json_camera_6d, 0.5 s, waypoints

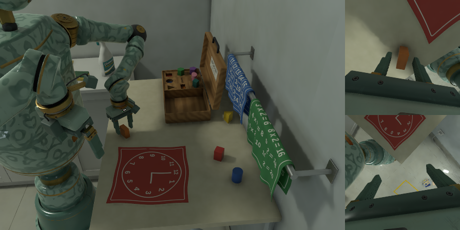R -218 67 678, 12 69 71, 86 29 -42, 110. L -201 55 1206, 3 79 61, -77 41 -50, 51. Base. Camera 805, -4 -80 -60
{"right": {"position": [-0.218, 0.067, 0.678], "rotation": [0.499, -0.663, 0.557, 0.858, 0.289, -0.425], "gripper": 0.110}, "left": {"position": [-0.201, 0.055, 1.206], "rotation": [0.642, 0.450, -0.621, -0.766, 0.408, -0.496], "gripper": 0.051}, "base": [0.000, 0.000, 0.000]}

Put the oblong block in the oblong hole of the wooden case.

{"right": {"position": [-0.218, 0.067, 0.678], "rotation": [0.499, -0.663, 0.558, 0.858, 0.289, -0.425], "gripper": 0.110}, "left": {"position": [-0.202, 0.056, 1.208], "rotation": [0.642, 0.449, -0.622, -0.766, 0.408, -0.496], "gripper": 0.045}, "base": [0.000, 0.000, 0.000]}
